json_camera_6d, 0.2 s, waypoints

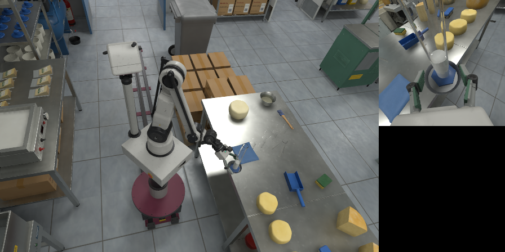R 280 252 1466, 63 75 20, -56 62 -55, 86. Base. Camera 2308, 8 -62 -78
{"arm": {"position": [0.280, 0.252, 1.466], "rotation": [0.538, -0.233, -0.810, -0.562, 0.617, -0.551], "gripper": 0.086}, "base": [0.000, 0.000, 0.000]}

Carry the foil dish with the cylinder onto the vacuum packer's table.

{"arm": {"position": [0.280, 0.252, 1.466], "rotation": [0.538, -0.234, -0.810, -0.562, 0.616, -0.552], "gripper": 0.074}, "base": [0.005, 0.008, -0.031]}
